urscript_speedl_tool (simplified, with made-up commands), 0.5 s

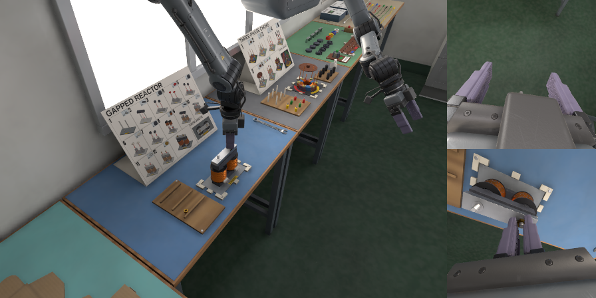R 18 660 780, 0 100 0, 4 0 100, 12. L 632 590 799, 52 71 -48, -68 0 -73, 94. Base. Camera 799, -1 66 75, 100 1 0

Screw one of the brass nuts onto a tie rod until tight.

right: speedl(in_tool([0.000, 0.000, 0.001, -0.01, 0.00, 2.18]), a=5)
right: rq_move(231)
left: speedl(in_tool([0.000, 0.000, 0.000, 0.00, 0.00, 0.00]), a=5)
left: rq_move(0)
set_base([0.000, 0.000, 0.000])
